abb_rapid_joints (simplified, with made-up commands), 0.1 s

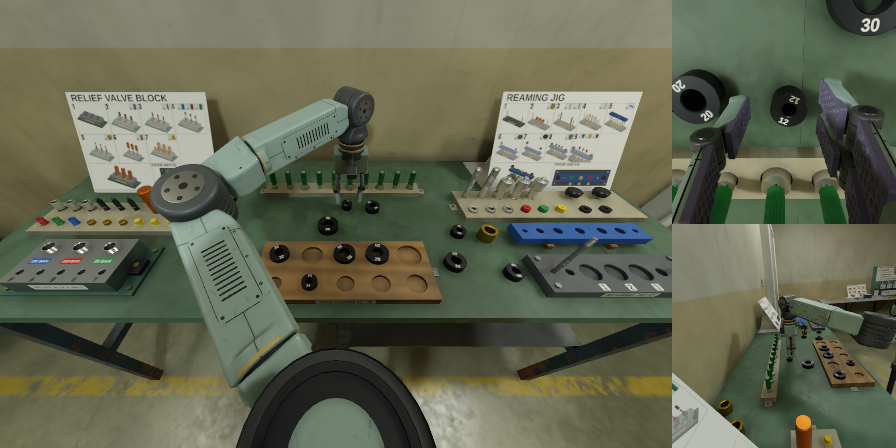R joints -43 102 81 92 77 99 130, 754 -37 57, -1 0 -100, 1 100 0, 49. Torso joints 585. Base. Head 0 46. Camera 237 0 475, 69 0 -72, 0 -100 0
MoveAbsJ [-43.4,101.9,80.9,92.3,77.1,98.7,129.8], v10, fine, tool0;
g_MoveTo 48.9;
Set_torso [584.6];
Set_base [0.0,0.0,0.0];
Set_head [0.0,46.0];

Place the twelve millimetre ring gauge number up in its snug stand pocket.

MoveAbsJ [-42.5,101.8,81.7,90.2,78.2,98.4,130.9], v150, fine, tool0;
Set_base [0.1,0.0,0.0];
